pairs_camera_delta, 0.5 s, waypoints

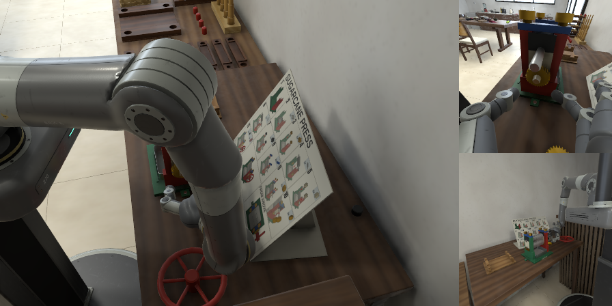R -110 85 969, -39 -36 84, 91 -31 29, 63, tips 0 -44 175, 30 113 166, 0 42 178, -30 113 166. Base. Camera 845, 0 -69 -73

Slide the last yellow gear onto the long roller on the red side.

position x=+4 y=+44 z=-40 rotation rx=-18.1 ry=-5.7 rz=-25.6 grip=+1 thumb thumb_x=+0 thumb_y=-1 thumb_z=+0 index index_x=+0 index_y=+12 index_z=-9 ring ring_x=+0 ring_y=+12 ring_z=-9 | base forward=+0 left=+0 turn_left=+0.0
